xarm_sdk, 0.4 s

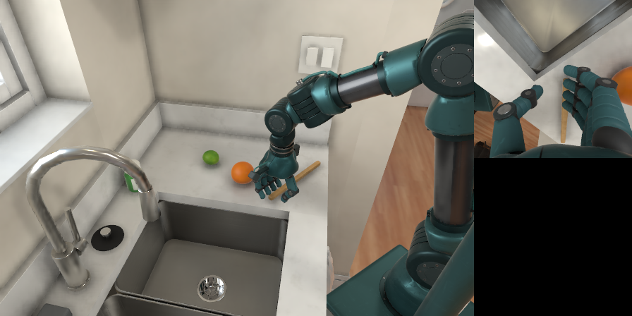R 392 173 969, 0 0 -100, 98 18 0, 31, tips 0 -26 144, 35 24 146, 12 24 146, -12 24 146, -35 24 146. Camera -124 633 1643, 66 -42 -63, -54 -84 -1
arm.set_servo_cartesian([392.3, 173.1, 969.1, -179.9, -0.2, 100.1])
arm.set_gripper_position(209)
arm.move_thumb(0.0, -25.6, 143.9)
arm.move_index(34.5, 23.6, 146.5)
arm.move_middle(11.5, 23.6, 146.5)
arm.move_ring(-11.5, 23.6, 146.5)
arm.move_little(-34.5, 23.6, 146.5)

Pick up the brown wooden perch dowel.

arm.set_servo_cartesian([402.1, 165.7, 972.9, -181.3, -0.2, 99.5])
arm.set_gripper_position(211)
arm.move_thumb(0.0, -26.6, 143.9)
arm.move_index(34.5, 24.0, 146.4)
arm.move_middle(11.5, 24.0, 146.4)
arm.move_ring(-11.5, 24.0, 146.4)
arm.move_little(-34.5, 24.0, 146.4)
